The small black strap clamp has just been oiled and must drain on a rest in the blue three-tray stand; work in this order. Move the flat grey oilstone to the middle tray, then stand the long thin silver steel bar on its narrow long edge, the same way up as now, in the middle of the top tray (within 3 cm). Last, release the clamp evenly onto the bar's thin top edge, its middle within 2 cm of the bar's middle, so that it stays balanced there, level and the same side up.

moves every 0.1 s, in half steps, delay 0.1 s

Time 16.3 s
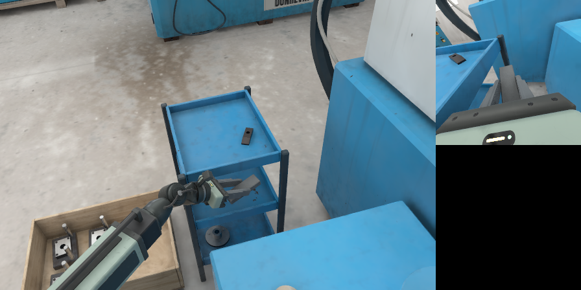C542 R503731454578543545550499414039e438701403

R500548500e500544500
R500548500e502544500
R500546500e500544498
R500546500e500542498
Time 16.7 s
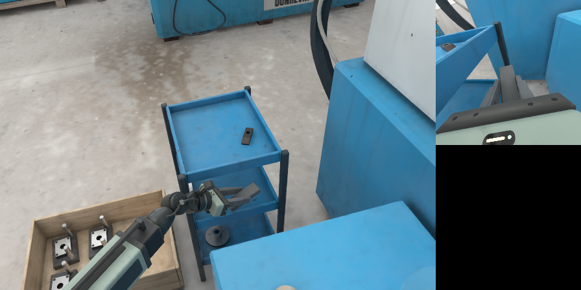C542 R503741454578543545550499414039e438711403

R500548500e500542500
R500546500e500544498
R498546500e500542498
R498546498e500542498
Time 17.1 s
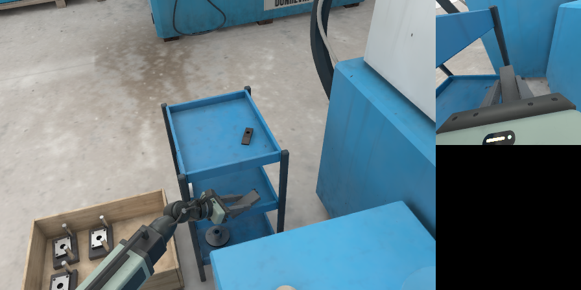C542 R503751454578543545550499414039e438721403

R500548498e500542498
R500548500e502544500
R500548500e500542500
R500546500e500544500
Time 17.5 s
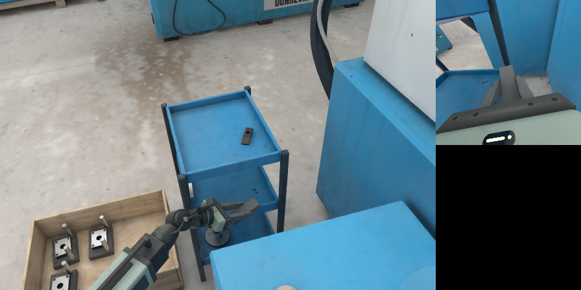C542 R503761454578543545550499414039e438731402

R500538500e498544498
R500530500e496538498
R500520500e498524498
R500508500e500510500
